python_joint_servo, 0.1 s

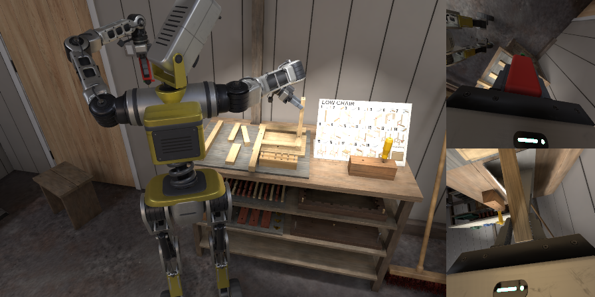R joints 102 64 -127 77 -122 98 -51, 389 -616 1004, -32 -74 -59, 92 -40 0, 34. L joints 124 24 -103 75 -60 99 141, 478 117 1225, 0 -2 -100, 100 1 0, 42. Torso joints 472. Base. Camera -903 -36 1620, 84 -11 -53, -16 -99 -4
right.servo_j([1.775, 1.118, -2.224, 1.342, -2.126, 1.715, -0.890])
right.gripper.move(0.034)
left.servo_j([2.163, 0.419, -1.801, 1.314, -1.041, 1.719, 2.461])
left.gripper.move(0.042)
torso.move(0.472)
base.move(0.000, 0.000, 0.000)

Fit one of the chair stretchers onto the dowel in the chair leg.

right.servo_j([1.741, 1.110, -2.224, 1.318, -2.113, 1.675, -0.882])
right.gripper.move(0.024)
left.servo_j([2.162, 0.407, -1.800, 1.299, -1.040, 1.724, 2.459])
left.gripper.move(0.032)
